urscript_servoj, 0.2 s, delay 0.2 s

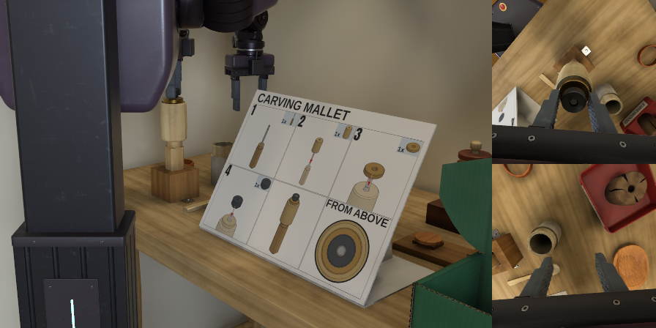R joints 124 48 -133 103 -69 18 -65, 487 -284 191, 0 0 -100, 41 -91 0, 56. L joints 130 -9 -112 98 -55 35 -80, 366 -113 244, 0 0 -100, 98 -18 0, 38. Torso joints 754. Base. Camera -1010 -226 470, 96 -3 -27, -3 -100 1
servoj([2.1710, 0.8390, -2.3224, 1.7940, -1.2061, 0.3136, -1.1296]) # right
rq_move(125) # right
servoj([2.2699, -0.1517, -1.9553, 1.7190, -0.9654, 0.6067, -1.3944]) # left
rq_move(168) # left
set_torso([0.754])
set_base([0.000, 0.000, 0.0000])

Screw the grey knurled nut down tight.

servoj([2.1368, -0.1179, -1.8423, 1.6823, -1.1614, 0.5193, -0.6138]) # left
